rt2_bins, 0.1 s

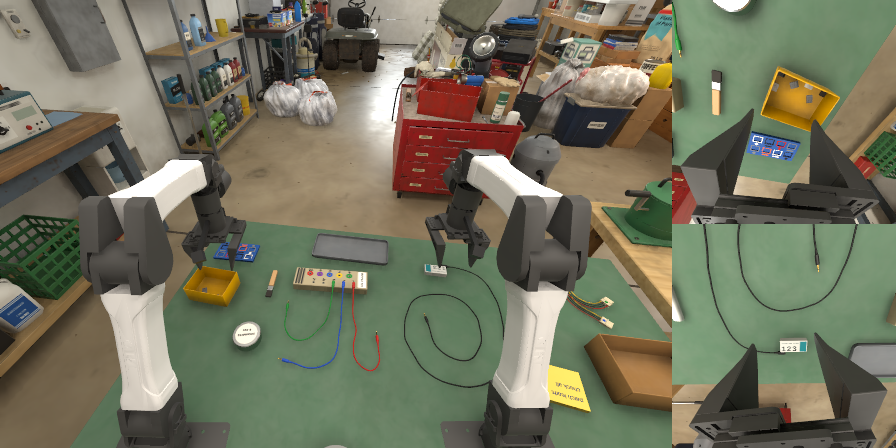R 399 -297 114, -7 1 -100, -3 100 1, 75. L 399 296 106, -6 4 -100, 0 100 4, 75. Camera -76 0 654, 75 0 -66, 0 -100 0

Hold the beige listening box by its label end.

0 128 128 128 128 128 128 0 128 128 128 128 128 128 0
